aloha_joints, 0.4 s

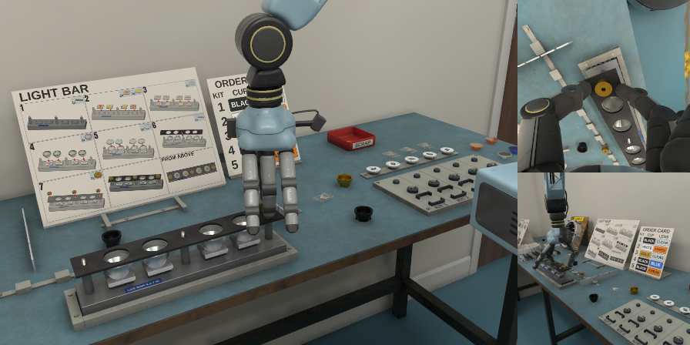R joints -8 42 45 116 -45 41 -82, 484 399 910, 0 1 -100, -96 28 1, 36, tips 0 -31 176, 30 125 157, 0 29 178, -30 124 157. Torso joints 524. Base. Camera -289 663 1308, 88 -28 -39, -32 -95 -4
[-0.138, 0.732, 0.781, 2.026, -0.789, 0.712, -1.435, 0.24, 0.000, -0.031, 0.176, 0.030, 0.125, 0.157, 0.000, 0.029, 0.178, -0.030, 0.124, 0.157, 0.524, 0.000, 0.000, 0.000]

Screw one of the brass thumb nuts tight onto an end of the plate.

[-0.015, 0.833, 0.962, 2.029, -0.967, 0.818, -2.048, 0.24, 0.000, -0.031, 0.175, 0.030, 0.124, 0.157, 0.000, 0.029, 0.178, -0.030, 0.124, 0.158, 0.523, 0.000, 0.000, 0.000]
